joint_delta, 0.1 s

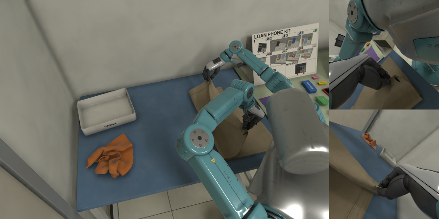R joints 64 56 -21 64 -85 81 125, 598 -445 911, 14 15 -98, 66 72 20, 0, tips 15 36 125, 22 50 126, 5 52 126. L joints 126 -12 -88 89 126 -66 -34, 283 -166 1000, 14 15 -98, 66 72 21, 0, tips 15 -37 125, 21 -50 126, 5 -49 126. Torso joints 200. Base. Camera 198 485 1781, 41 -52 -75, -82 -57 -6

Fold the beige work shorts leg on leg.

R477507514499516493484499t506541477i496472484m500486491 L495478487501489525512500t506459478i497527486m500513492 B500500500
